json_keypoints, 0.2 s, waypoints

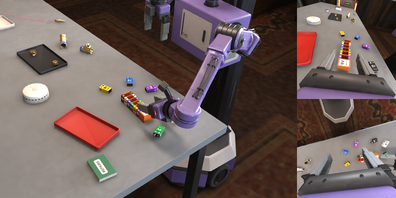R 419 68 230, 0 0 -100, 0 100 0, 94. L 592 276 80, 0 -92 -40, -100 0 0, 64. Camera 1221 1063 853, -50 -63 -60, -81 59 6
{"right": {"points": [418.6, 68.4, 350.2, 418.5, 11.3, 230.2, 418.5, 125.3, 230.1]}, "left": {"points": [592.5, 386.1, 128.7, 550.3, 276.3, 80.4, 634.3, 276.2, 80.6]}}

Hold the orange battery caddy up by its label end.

{"right": {"points": [418.3, 68.0, 350.4, 418.3, 11.0, 230.4, 418.3, 125.0, 230.4]}, "left": {"points": [592.9, 380.1, 102.6, 550.9, 270.4, 54.2, 634.9, 270.2, 54.4]}}
